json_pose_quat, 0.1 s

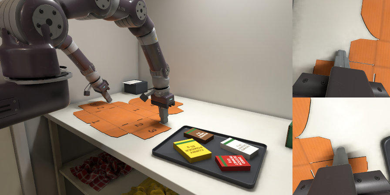R 581 -220 14, 13 -4 -99, -29 -96 0, 0. L 694 193 18, 51 -15 -85, -29 -96 0, 0. Base. Camera -203 -615 362, 82 51 -27, 53 -85 -1
{"right": {"position": [0.581, -0.220, 0.014], "rotation": [0.011, 0.987, -0.145, 0.066], "gripper": 0.000}, "left": {"position": [0.694, 0.193, 0.018], "rotation": [0.039, 0.951, -0.139, 0.273], "gripper": 0.000}, "base": [0.000, 0.000, 0.000]}

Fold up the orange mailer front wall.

{"right": {"position": [0.575, -0.211, 0.011], "rotation": [0.009, 0.989, -0.136, 0.054]}, "left": {"position": [0.678, 0.188, 0.015], "rotation": [0.034, 0.961, -0.132, 0.240]}}
